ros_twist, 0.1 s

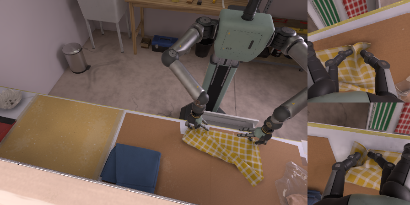R 544 -186 869, 0 -2 -100, -22 98 -2, 16, tips 0 -4 145, 23 102 129, 0 30 146, -23 103 129. L 555 216 873, -1 -1 -100, 33 94 -2, 18, tips 0 13 145, 23 -103 129, 0 -23 147, -23 -103 129. Base. Camera 1230 -285 1979, -59 -14 -79, -23 97 1

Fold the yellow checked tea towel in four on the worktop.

right_twist: {linear: {x: 0.000, y: 0.000, z: 0.000}, angular: {x: 0.00, y: 0.00, z: 0.00}}
right_gripper: {position: 0.000}
right_thumb: {thumb_x: 0.000, thumb_y: 0.088, thumb_z: -0.051}
right_index: {index_x: 0.000, index_y: -0.030, index_z: 0.025}
right_middle: {middle_x: 0.000, middle_y: -0.136, middle_z: -0.060}
right_ring: {ring_x: 0.000, ring_y: -0.025, ring_z: 0.020}
left_twist: {linear: {x: 0.000, y: 0.000, z: 0.000}, angular: {x: 0.00, y: 0.00, z: 0.00}}
left_gripper: {position: 0.001}
left_thumb: {thumb_x: 0.000, thumb_y: -0.011, thumb_z: 0.000}
left_index: {index_x: 0.000, index_y: 0.000, index_z: 0.000}
left_middle: {middle_x: 0.000, middle_y: 0.000, middle_z: 0.000}
left_ring: {ring_x: 0.000, ring_y: 0.000, ring_z: 0.000}
cmd_vel: {linear: {x: 0.000, y: 0.000}, angular: {z: 0.00}}
